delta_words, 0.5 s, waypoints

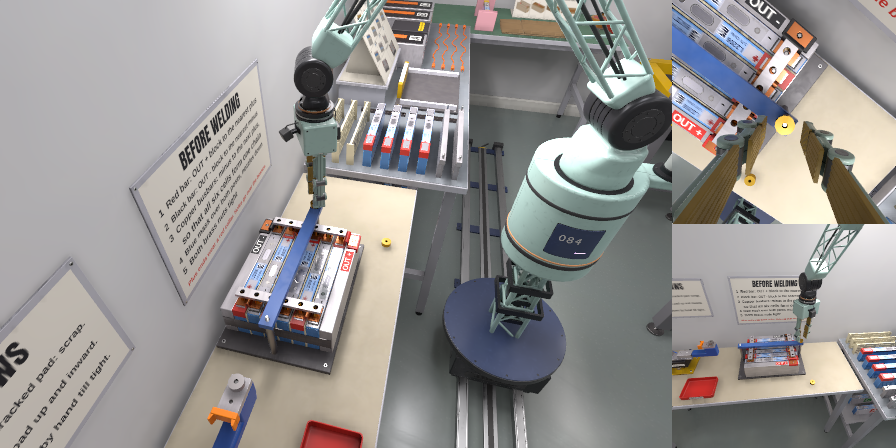R -53 701 840, -2 100 0, -27 0 96, 50. Camera 904, 0 70 72, 100 0 0

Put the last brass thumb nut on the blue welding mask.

R right 77 down 2 near 2 tipaway 1 ccw 28 tipleft 2
